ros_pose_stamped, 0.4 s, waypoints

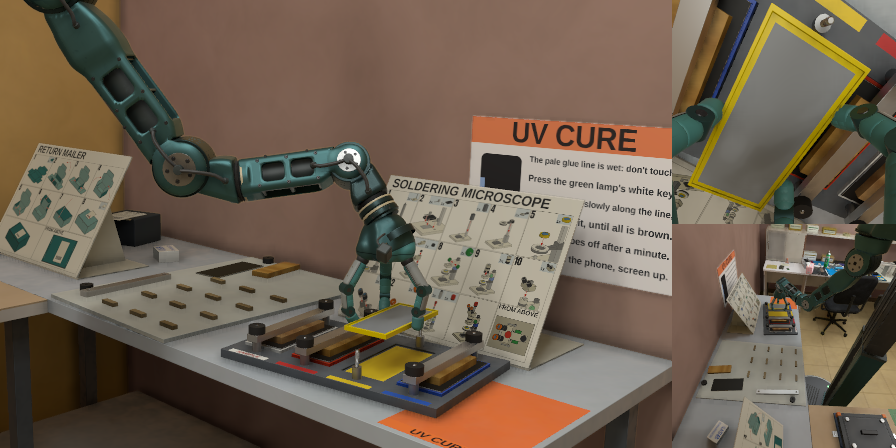R 522 -273 90, 0 0 -100, -49 87 0, 91, tips 0 -61 152, 43 25 153, -43 25 152. Base. Camera -106 -1392 467, 43 89 -18, 90 -43 2
pose: {position: {x: 0.5224, y: -0.2725, z: 0.0899}, orientation: {x: -0.254, y: 0.967, z: 0.000, w: 0.001}}
gripper: {position: 0.0905}
thumb: {thumb_x: 0.0000, thumb_y: -0.0610, thumb_z: 0.1524}
index: {index_x: 0.0432, index_y: 0.0249, index_z: 0.1525}
middle: {middle_x: -0.0432, middle_y: 0.0249, middle_z: 0.1523}
base: {forward: 0.0000, left: 0.0000, turn_left: 0.000}

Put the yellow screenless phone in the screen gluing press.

pose: {position: {x: 0.5205, y: -0.2685, z: 0.0810}, orientation: {x: -0.254, y: 0.967, z: 0.000, w: 0.001}}
gripper: {position: 0.0760}
thumb: {thumb_x: 0.0000, thumb_y: -0.0416, thumb_z: 0.1515}
index: {index_x: 0.0362, index_y: 0.0119, index_z: 0.1505}
middle: {middle_x: -0.0363, middle_y: 0.0120, middle_z: 0.1511}
